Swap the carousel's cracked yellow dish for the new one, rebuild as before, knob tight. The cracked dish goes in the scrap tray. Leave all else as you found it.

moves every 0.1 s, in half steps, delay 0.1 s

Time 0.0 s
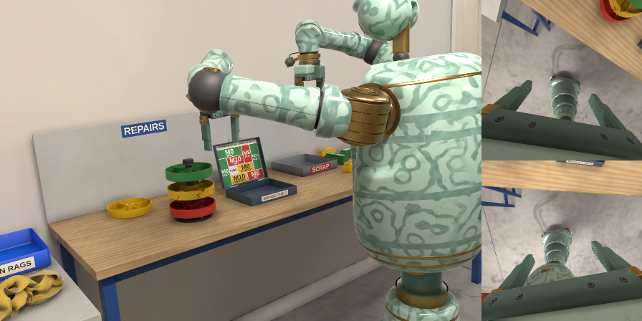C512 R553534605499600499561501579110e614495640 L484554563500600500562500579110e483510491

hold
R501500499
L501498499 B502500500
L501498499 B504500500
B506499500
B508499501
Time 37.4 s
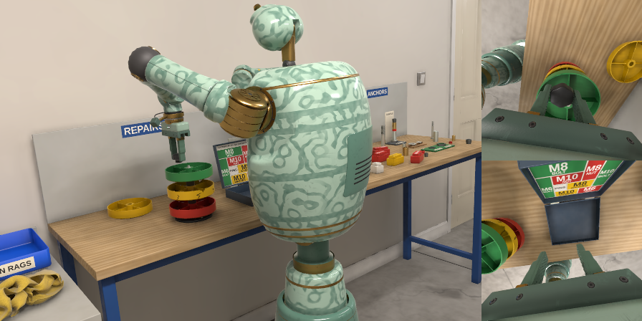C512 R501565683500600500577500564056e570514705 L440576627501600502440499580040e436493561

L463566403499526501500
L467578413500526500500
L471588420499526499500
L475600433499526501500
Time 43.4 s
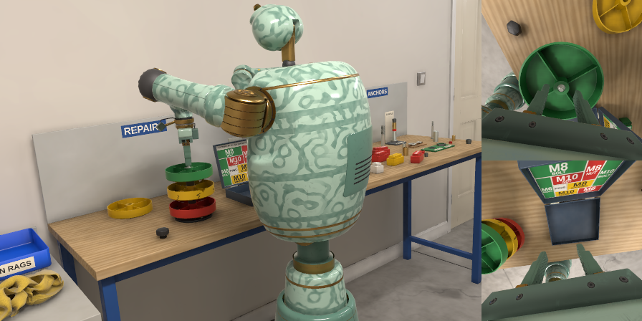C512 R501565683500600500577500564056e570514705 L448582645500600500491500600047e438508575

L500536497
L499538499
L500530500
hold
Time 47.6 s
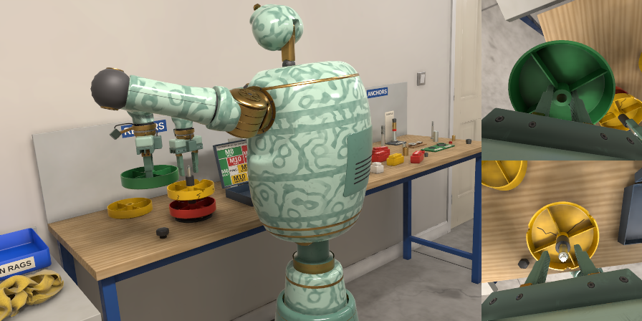C512 R447590644500600500577500564047e509527678 L427576577500600500491500600031e427506506

hold
hold
R503498500
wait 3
R501512504
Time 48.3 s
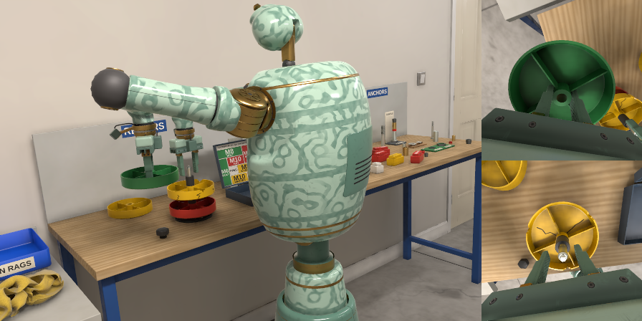C512 R447590644500600500577500564047e509527678 L427576577500600500491500600031e427506506

R501528507
R500536506
R500532503
R501520499
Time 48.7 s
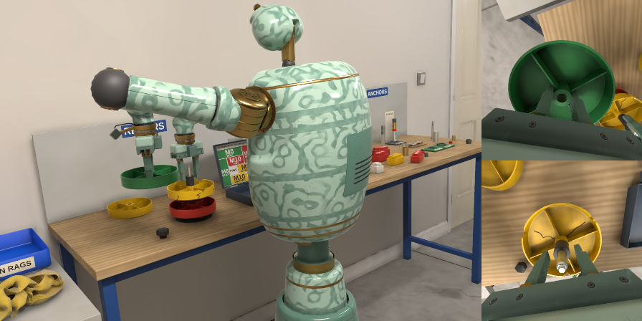C512 R447595645500600500577500564047e510530678 L427576577500600500491500600031e427506506

R501506499
hold
R500498500500500500460
R500498500500500500460
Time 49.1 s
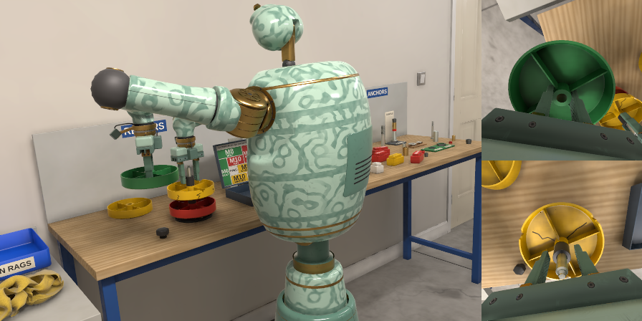C512 R447597645500600500577500564045e510531678 L427576577500600500491500600031e427506506

R501498499500500500469
hold
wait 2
R501476501
R501452501
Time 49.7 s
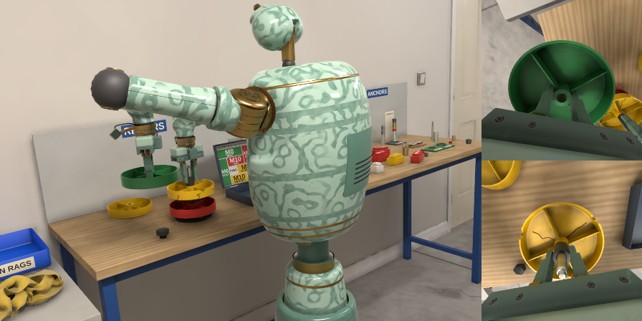C512 R447597645500600500577500564029e509531678 L427576577500600500491500600031e427506506

R500438500
R501434499
R501430499
R506432500
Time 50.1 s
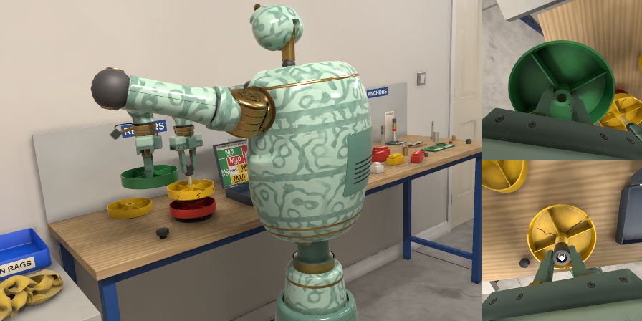C512 R447585645500600500577500564029e510524679 L427576577500600500491500600031e427506506

R518450499
R535472497
R561506497e533512538
R582538496
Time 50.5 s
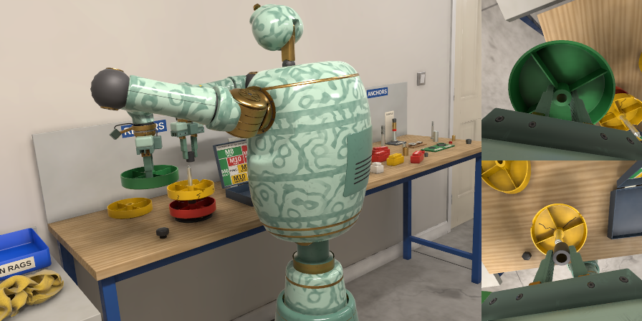C512 R450575645500600500577500564029e513517681 L427576577500600500491500600031e427506506

R593562497
R596572494
R596580494
R594584494
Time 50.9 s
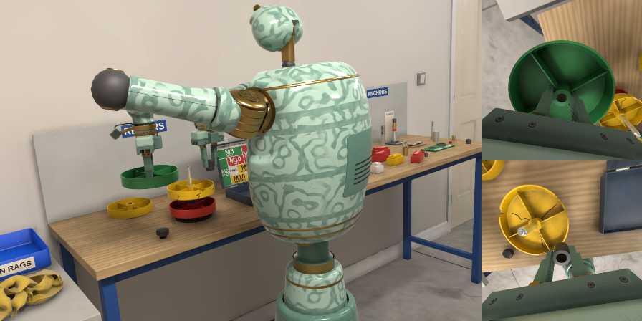C512 R466584644500600500577500564029e522525690 L427576578500600500491500600031e427506506

R589586495
R586586495
R581586495499500501500
R569582495e542560509
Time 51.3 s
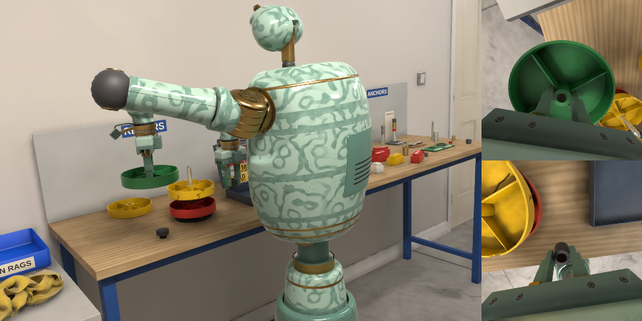C512 R488605642500600500577499564029e532536696 L427576577500600500491500600031e427506506

R551568496e531548504
R533548497
R514524498
R504508499
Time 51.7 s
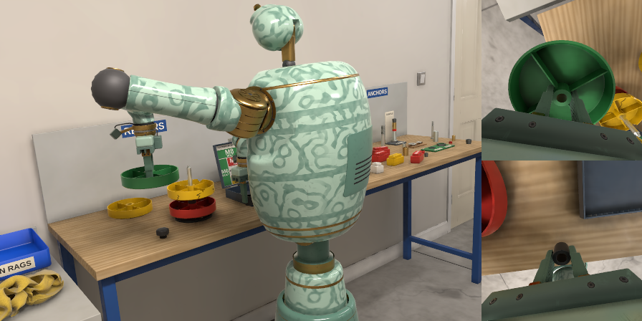C512 R499620641500600500577500564029e539545698 L427576577500600500491500600031e427506506

hold
hold
R500512500
R500526500
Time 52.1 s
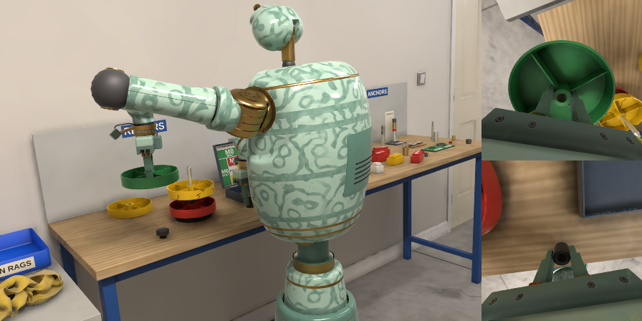C512 R500621641500600500577500564029e539546698 L427576577500600500491500600031e427506506

R500528500
R500524500
hold
R501504499500500500519
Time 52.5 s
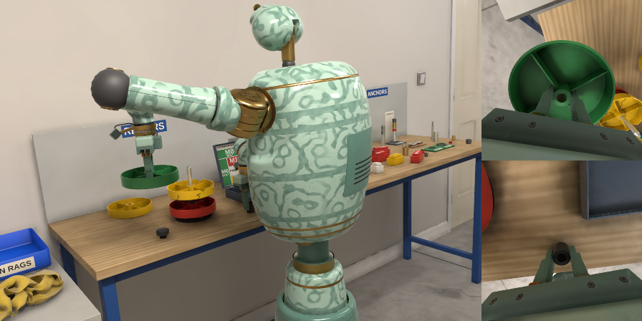C512 R499627641500600500577500564029e539549697 L427576577500600500491500600031e427506506

hold
hold
hold
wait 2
R500474500
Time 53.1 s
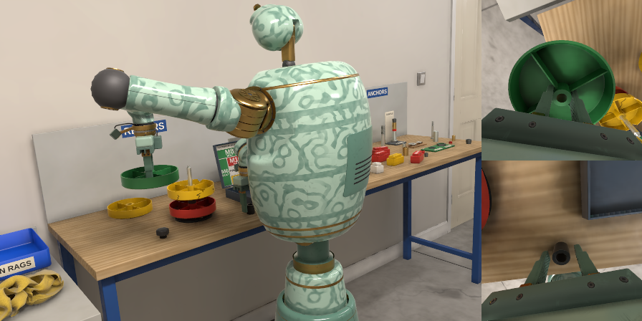C512 R500627641500600500577500563048e539550696 L427576577500600500491500600031e427506506

R500446500
R500420500
R496404501500502500500
R474398502500510500500
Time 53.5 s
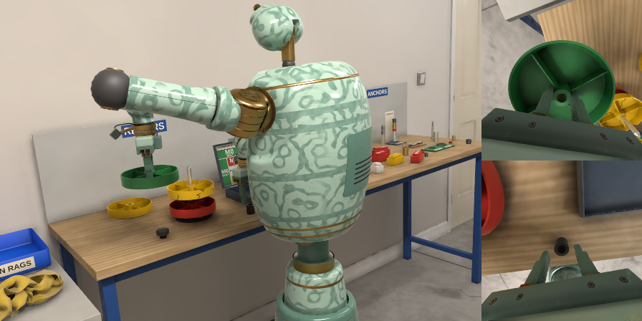C512 R499620641500600500577500564048e539544698 L427576577500600500491500600031e427506506

R450400503501520499500
R426406504501528499500
R409414504500534500500
R399422505500538500500e447468470
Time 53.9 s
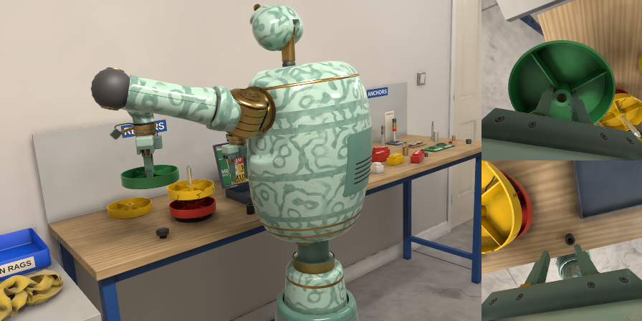C512 R492598642500600500583500556048e534532697 L427576577500600500491500600031e427506506

R392430506500540500500
R390438506500538500500
R388448504500536500500
R397468505501530501500
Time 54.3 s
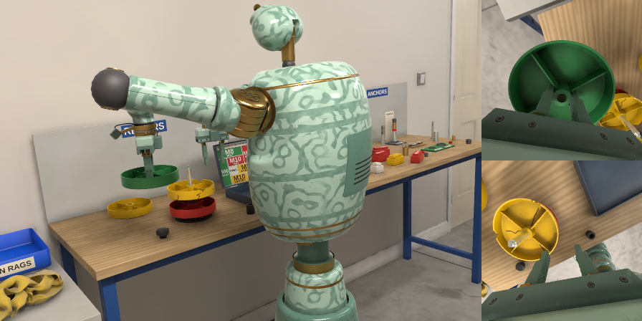C512 R467581644501600500596500527048e522524690 L427576577500600500491500600031e427506506

R409488506500524503500
R439520506500516503500
R466550505501508501500
R487572501
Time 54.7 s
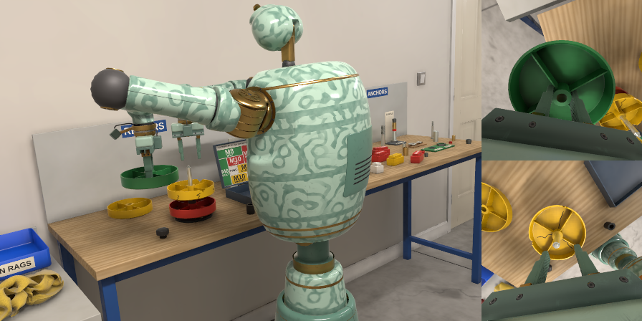C512 R449578645501600499600499509048e511523680 L427576577500600500491500600031e427506506

R497580500
R501572501
R501556501
R500530500e503528500
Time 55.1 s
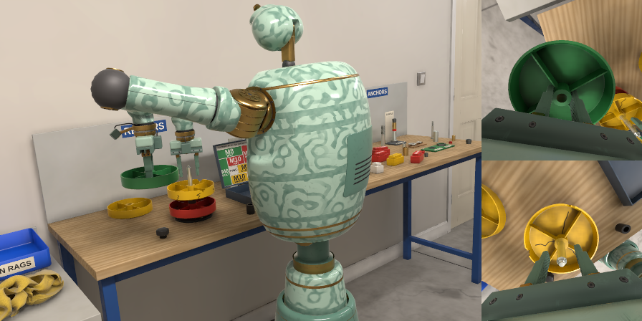C512 R447593645501600500600499508048e510531678 L427576577500600500491500600031e427506506

R501510499e503516500
Re501504501
hold
hold
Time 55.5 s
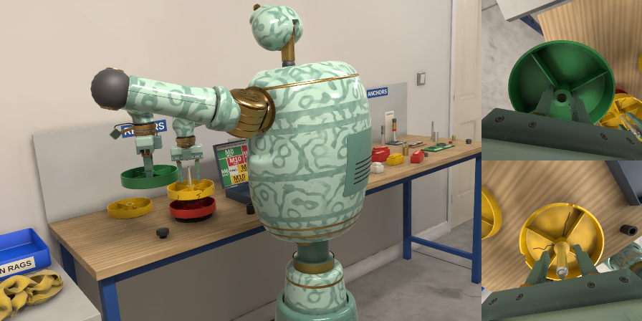C512 R447597645500600500600500508048e510535678 L427576577500600500491500600031e427506506

R500510500
R500522500
R501526499
R501522499
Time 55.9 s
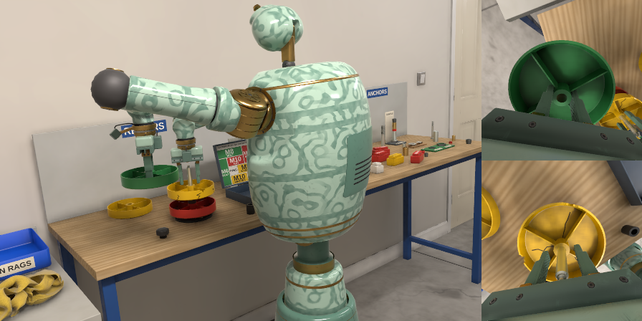C512 R447599645500600500600500508048e510536678 L427576577500600500491500600031e427506506

R503512500
R501504501
hold
R500498500500498500460
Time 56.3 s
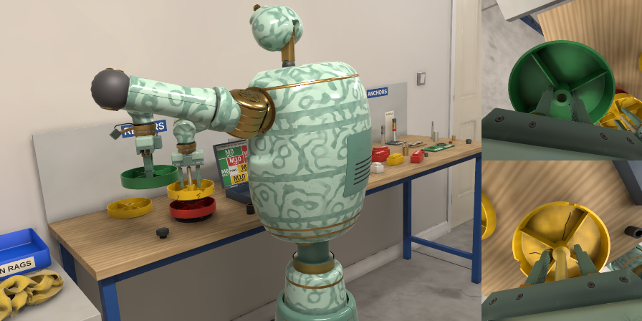C512 R447603645500600500600500508048e510538678 L427576577500600500491500600031e427506506

R501498499500498500460
R501498499500500500469
hold
hold
hold
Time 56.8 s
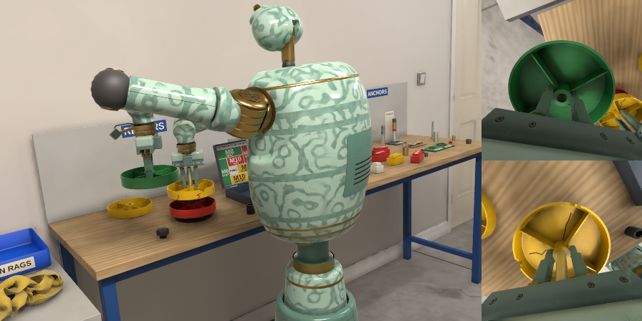C512 R447603645501600500600499509031e510538678 L427576577500600500491500600031e427506506

R500476500
R500450500
R501434499
R503430500
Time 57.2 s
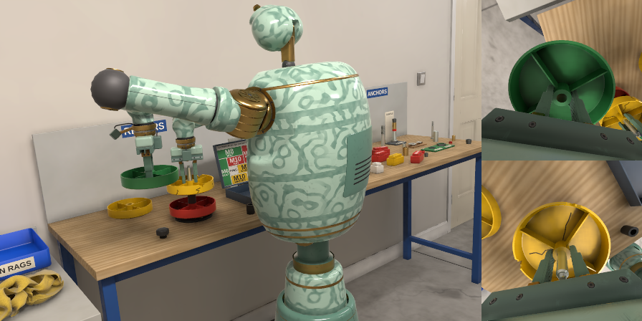C512 R447596645500600500600500509031e510535678 L427576577500600500491500600031e427506506

R503428500
R500428500
R501428499
R504428502
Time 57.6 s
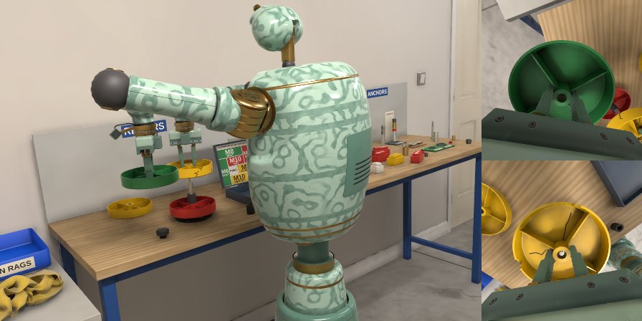C512 R447581645500600500600500509031e510526679 L427576577500600500491500600031e427506506

R518432519500502500500
R536438540500504500500
R556446565500508500500e560476554
R573454582500510500500
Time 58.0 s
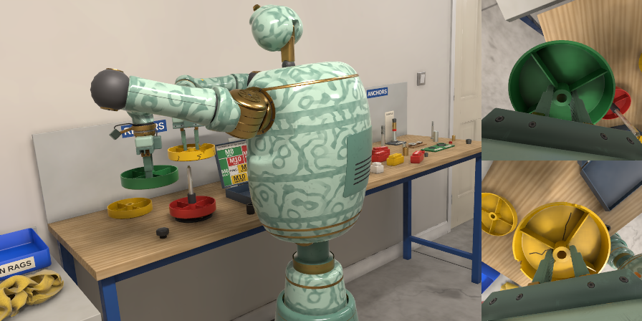C512 R452568651500600500600500507031e514517682 L427576577501600500491500600031e427506506

R578462591500510500500
R581468594500512500500
R583472595501514499500
R585476595500514497500
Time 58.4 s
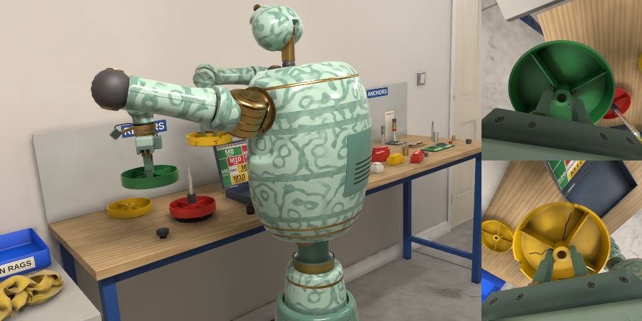C512 R469560669499600500600501499031e533513695 L427576577500600500491500600031e427506506

R585478595500514497500
R585482595500514500500
R584484597500514500500
R584486597501516499500
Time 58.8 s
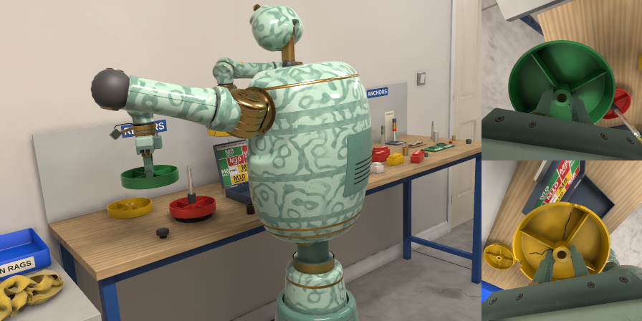C512 R487556689499600499599501489031e554511703 L427576577500600500491500600031e427506506

R584488597501516499500
R584492597501516499500
R585496598501516499500
R584498597501514499500
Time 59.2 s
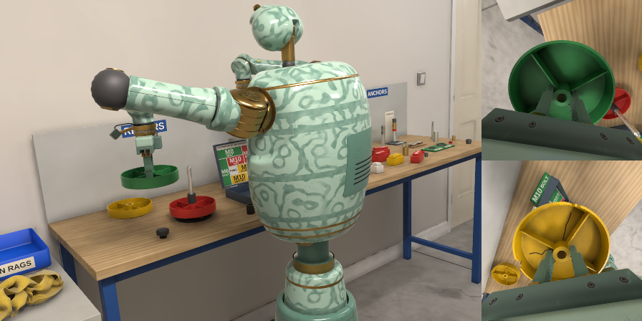C512 R504554709499600499597501478031e574512704 L427576577500600500491500600031e427506506

R585502598500514500500
R585506598501514499500
R585512598501514499500
R583518595501512499500
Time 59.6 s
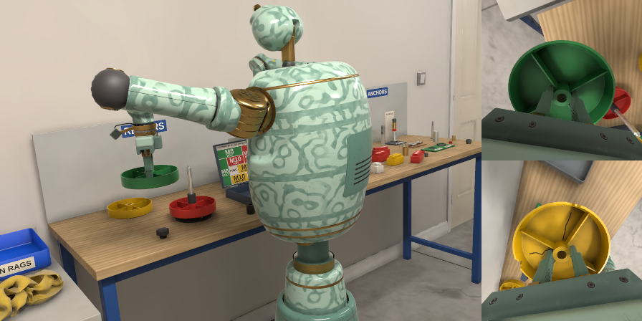C512 R522555729498600499595501468031e587515703 L427576577500600500491500600031e427506506

R581530594501512499500
R577542590501512499500
R565560574501510499500
R548576553501508499500
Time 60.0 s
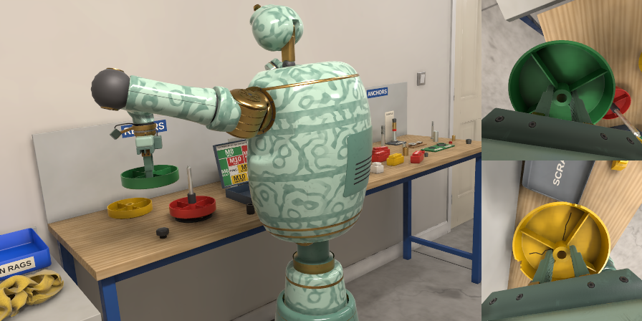C512 R539562748498600499592501460031e593518702 L427576577500600500491500600031e427506506

R528584529
R510584510
R501584501
R503582500
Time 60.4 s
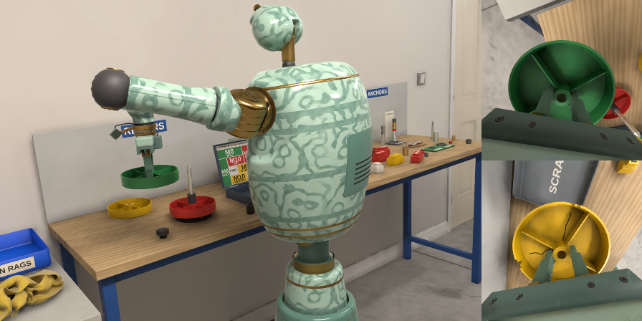C512 R543580753499600500591501458031e594523702 L427576577500600500491500600031e427506506

R503572500500500500500
R501556499
R501530499
hold
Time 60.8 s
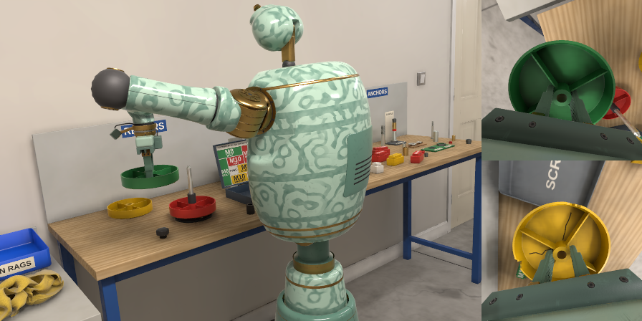C512 R544594753499600500591501458031e594527702 L427576578500600500491500600031e427506506

hold
hold
B499499501
B498495502
B495489504
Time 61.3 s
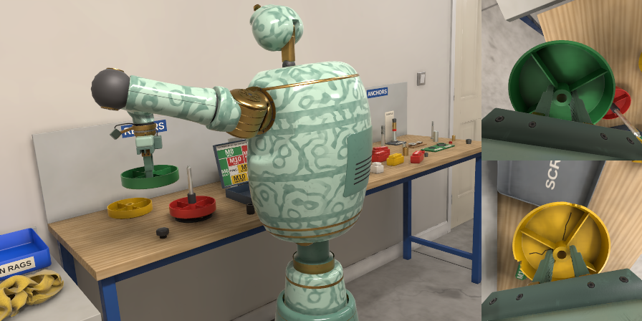C512 R544594753499600500591501458031e594527702 L427576577500600500491500600031e427506506

R503500500 B492483506
B490478508
B488473510
B486469511
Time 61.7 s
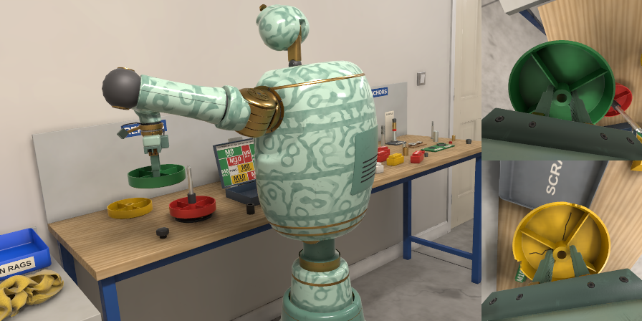C512 R547594756499600500591501459031e598527707 L434576579500600500489500599031e435506508

B484465513
B483462514
B481459515
B481457515
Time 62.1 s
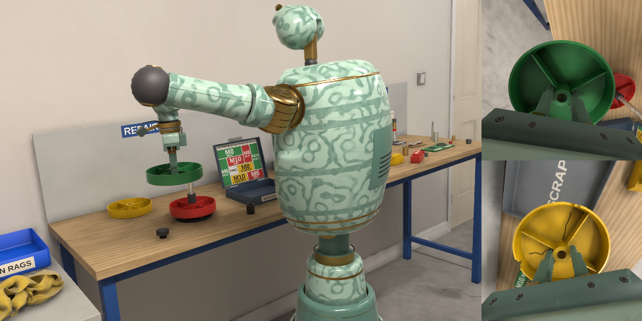C512 R553594764499600500593501463031e606527716 L447576583500600500486500599031e451506512

B481456516
B480456516
B480457516
B481459515
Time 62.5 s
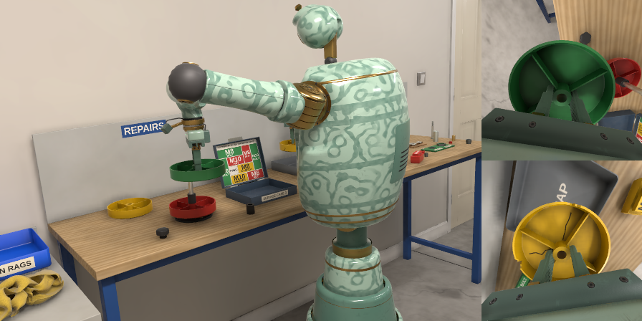C512 R562594775499600500594501467031e617527730 L464576589500600500481500598031e471506518

B483461514
B484464513
B486468512
B487472511
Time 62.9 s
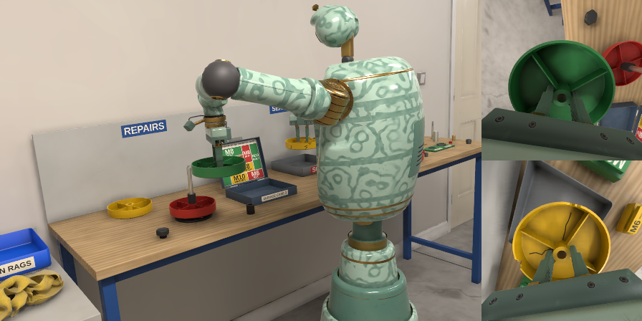C512 R569594785499600500596501471031e626527742 L479576595500600500477500597031e489506524

B489477509
B492482507
B494487504
B497493502
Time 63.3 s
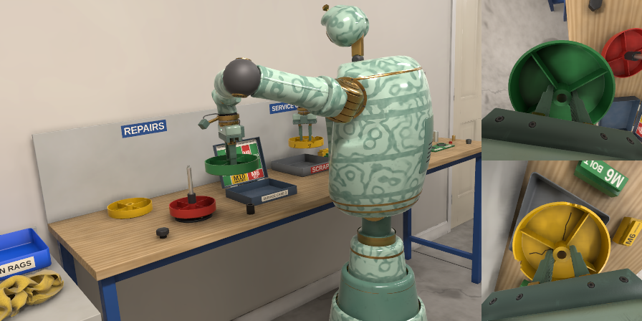C512 R573594791499600500596501474031e631527750 L489576599500600500474500597031e500506528

hold
hold
hold
hold
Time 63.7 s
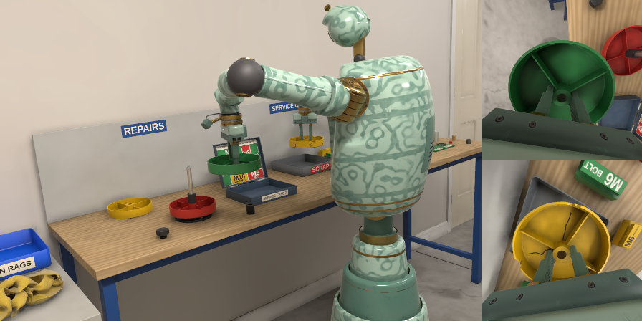C512 R574594792499600500597501474031e632527751 L490576599500600500474500597031e502506529

hold
R501526501
R499552501
R498562504
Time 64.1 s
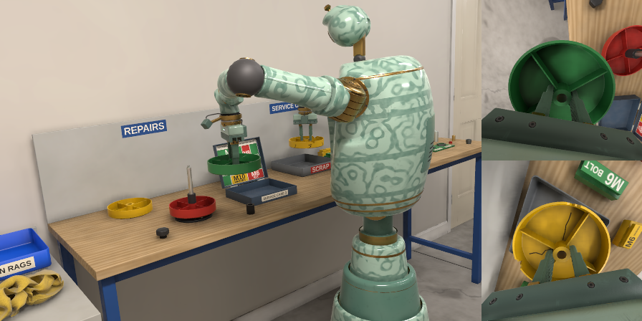C512 R574596792499600500597501474031e631528751 L490576599500600500474500597031e502506529

R498554504
R500530503
R500508500
hold
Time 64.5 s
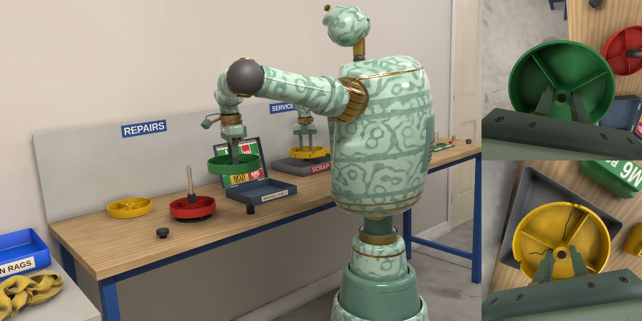C512 R573607793499600500597500474031e628531751 L490576599500600500474500596031e502506529

hold
R489508500
R475522499
R480538500
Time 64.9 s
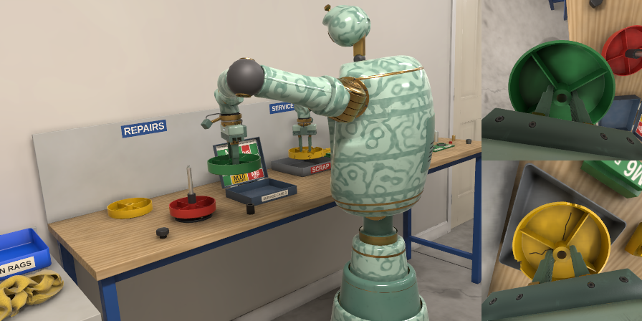C512 R572609794499600500597501474031e627531751 L490576599500600500474500596031e502506529

R492550500
R501550499
R501542499
R501532499
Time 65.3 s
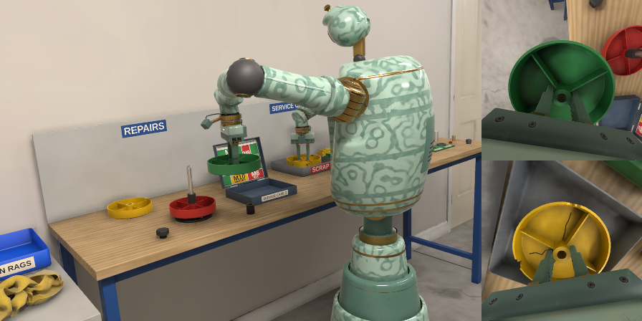C512 R570619794500600500597500474031e621535751 L490576599500600500474500597031e502506529

R501524499
R500512500
R500502500500500500517
hold
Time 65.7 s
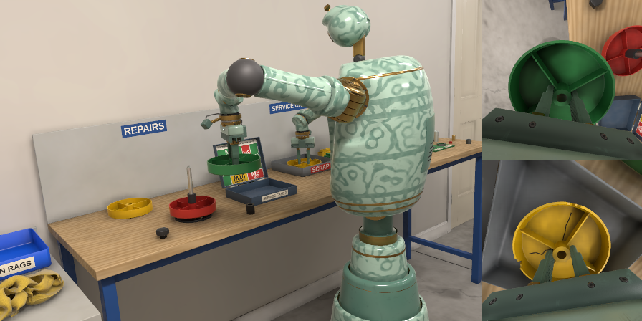C512 R570623794499600500597501474031e619538751 L490576599500600500474500597031e502506529

hold
hold
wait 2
R500474500
R500446500
